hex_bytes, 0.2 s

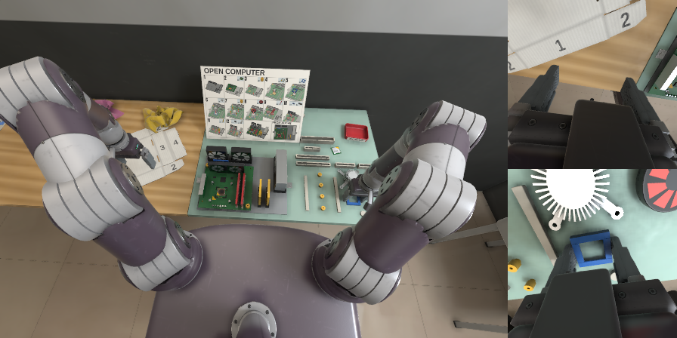R 387 802 314, 0 100 0, 100 0 -6, 54. L -401 656 384, 0 100 1, 100 0 -5, 94. Base. Camera 808, 0 88 48, 100 0 0

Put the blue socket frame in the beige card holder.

7FE7F98038097FD8004C6800800800800800800000800800800
